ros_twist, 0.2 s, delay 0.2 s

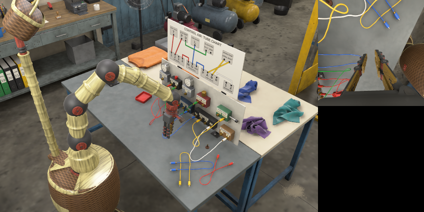R 488 -244 145, 1 11 -99, -100 0 -1, 26. Base. Camera -585 -1046 1394, 61 50 -61, 62 -78 -2

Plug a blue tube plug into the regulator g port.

twist: {linear: {x: -0.120, y: -0.175, z: -0.138}, angular: {x: -0.02, y: 0.03, z: 1.15}}
gripper: {position: 0.026}
cmd_vel: {linear: {x: 0.000, y: 0.000}, angular: {z: 0.00}}
